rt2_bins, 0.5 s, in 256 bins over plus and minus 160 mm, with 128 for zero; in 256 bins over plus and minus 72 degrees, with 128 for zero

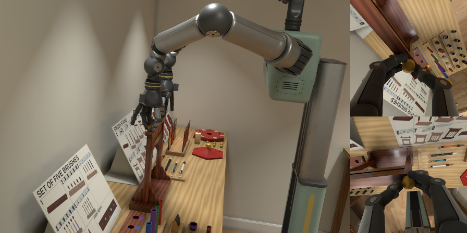R 553 17 355, -1 1 -100, -2 -100 0, 19, tips 0 -19 145, 23 7 146, 0 18 146, -23 80 145. L 559 264 351, 0 0 -100, -77 63 0, 18, tips 0 18 145, 23 -11 147, 0 -18 146, -23 -80 144. Base. Camera 283 1555 743, 13 -96 -25, -98 -16 9

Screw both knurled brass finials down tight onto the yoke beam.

0 131 132 129 127 127 22 247 128 129 128 128 127 127 128 127 128 128 128 128 130 123 128 128 128 20 249 128 127 127 128 129 127 128 128 128 128 129 129 128 128 128
